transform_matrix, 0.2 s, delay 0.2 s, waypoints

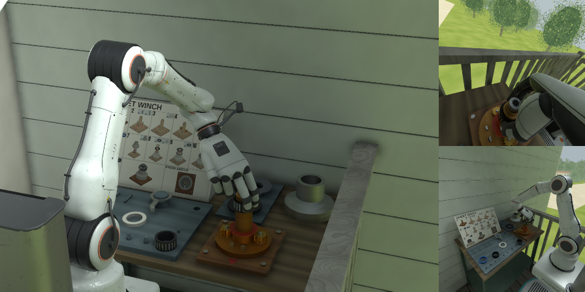R 528 -208 162, 17 -22 -96, -77 -63 1, 53, tips 22 27 177, 34 101 178, 8 102 178, -14 60 79, -31 60 72. Base. Camera -803 -580 952, 86 29 -42, 32 -95 1
matrix: 0.610 -0.775 0.167 0.528 -0.742 -0.632 -0.224 -0.208 0.280 0.013 -0.960 0.162; gripper: 0.053; thumb: 0.022 0.027 0.177; index: 0.034 0.101 0.178; middle: 0.008 0.102 0.178; ring: -0.014 0.060 0.079; little: -0.031 0.060 0.072
base: 0.000 0.000 0.000

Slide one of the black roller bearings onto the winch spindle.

matrix: 0.610 -0.774 0.167 0.528 -0.742 -0.633 -0.223 -0.209 0.279 0.012 -0.960 0.152; gripper: 0.040; thumb: 0.022 0.047 0.173; index: 0.033 0.091 0.176; middle: 0.009 0.093 0.176
base: 0.001 0.000 0.000
